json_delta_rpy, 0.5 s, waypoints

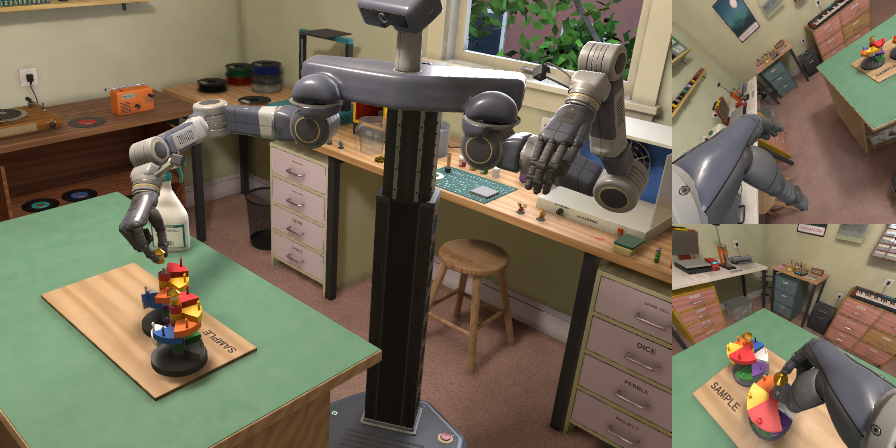R 481 -429 193, 10 46 -88, 98 -20 1, 4, tips 15 33 124, 16 60 125, 6 45 63, -10 43 56, -22 42 51. L 371 339 438, 2 -5 -100, -92 38 -4, 96, tips 15 12 123, 21 -106 124, 4 -106 125, -13 -107 122, -28 -104 102. Base. Camera 1634 305 885, -87 -25 -42, -29 96 3

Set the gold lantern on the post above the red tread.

{"right": {"position": {"x": -6.8, "y": 2.1, "z": -10.7}, "rotation": {"roll": 0.1, "pitch": 0.1, "yaw": -0.4}, "grip": 0.00, "thumb": {"thumb_x": 0.9, "thumb_y": 9.5, "thumb_z": -3.3}, "index": {"index_x": 2.2, "index_y": -10.0, "index_z": -2.9}, "middle": {"middle_x": 0.0, "middle_y": 0.0, "middle_z": -0.1}, "ring": {"ring_x": -0.1, "ring_y": 0.3, "ring_z": -0.3}, "little": {"little_x": 0.4, "little_y": 0.0, "little_z": 0.0}}, "left": {"position": {"x": 1.9, "y": 0.2, "z": -0.6}, "rotation": {"roll": 0.1, "pitch": 0.1, "yaw": 0.0}}, "base": {"forward": -0.1, "left": 0.1, "turn_left": 0.0}}
